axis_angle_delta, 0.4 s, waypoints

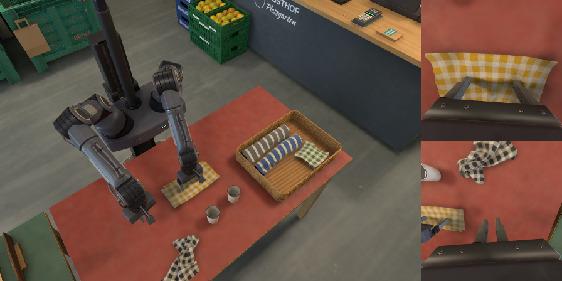R 603 -269 192, -1 0 -100, 17 -99 -1, 16. L 509 -3 21, 0 0 -100, -1 -100 0, 98. Base. Camera 1076 -299 1216, -48 35 -80, 61 80 -1

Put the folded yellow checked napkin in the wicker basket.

right position: 0.1 -0.1 -0.1; rotation: -0.84 -0.25 0.48 0.4
left position: -0.1 0.0 0.0; rotation: 0.54 0.20 -0.82 0.8; gripper: 6.6
base: -0.1 0.0 0.0
